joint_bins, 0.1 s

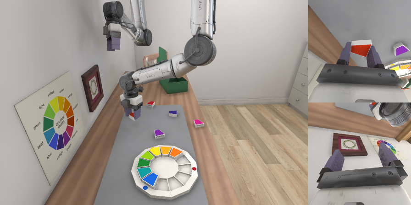R joints -14 8 -31 141 2 -108 43, 260 -89 368, 22 19 -96, 15 96 22, 94. L joints 7 18 -60 83 16 -71 78, 277 87 75, 1 0 -100, -38 93 0, 43. Torso joints 704. Base. Camera 603 768 514, -49 -74 -45, -82 57 -4

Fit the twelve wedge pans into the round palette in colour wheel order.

128 128 128 128 128 128 128 255 123 136 135 134 130 129 134 104 128 128 128 128
